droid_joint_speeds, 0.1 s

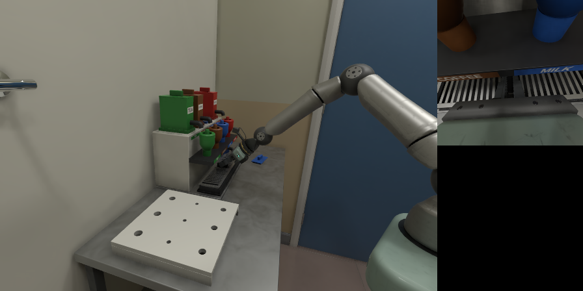R joints 24 52 38 96 -26 -1 -15, 729 112 63, 62 40 -67, 53 -85 -1, 12. Torso joints 443. Base. Camera 80 697 437, 72 -62 -31, -64 -77 3

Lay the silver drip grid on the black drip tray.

[0.02, 0.02, -0.01, 0.06, -0.01, -0.14, -0.02, 1.00, 0.000, 0.000, 0.000, 0.00]
